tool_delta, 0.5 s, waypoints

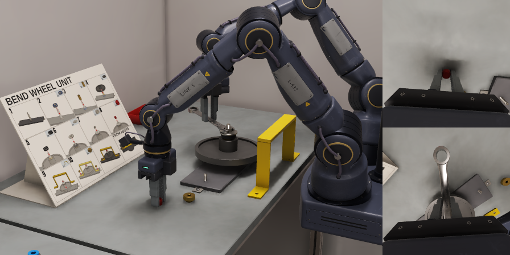R 51 548 1678, -1 100 0, 89 0 46, 19. L -86 652 1337, -1 100 0, 45 0 89, 21. Base. Camera 1527, 0 33 94, 100 1 0

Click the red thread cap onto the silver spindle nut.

R495522499499500522491 L500500500500500500492 B500500500
